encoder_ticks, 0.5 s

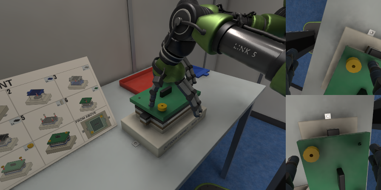R joints -27 -11 114 -22 -83 -134, 384 -91 173, -16 6 -98, -92 34 17, 126, tips 0 -75 145, 12 74 146, -12 74 147. L joints -29 -19 121 -12 -74 -156, 335 94 173, -17 2 -99, 98 -9 -17, 126, tips 0 75 145, 12 -74 146, -12 -74 146. Torso joints 845. Base. Camera 223 490 467, 40 -75 -53, -89 -45 -4
1738,1924,3350,1799,1105,525,126,0,-75,145,12,74,146,-12,74,147,1716,1829,3428,1909,1202,273,126,0,75,145,12,-74,146,-12,-74,146,845,0,0,2048

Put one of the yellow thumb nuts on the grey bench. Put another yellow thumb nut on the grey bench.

1747,1935,3351,1788,1094,535,109,0,-63,146,12,62,147,-12,62,147,1727,1843,3429,1921,1195,256,108,0,63,146,12,-61,146,-12,-61,146,845,0,0,2048
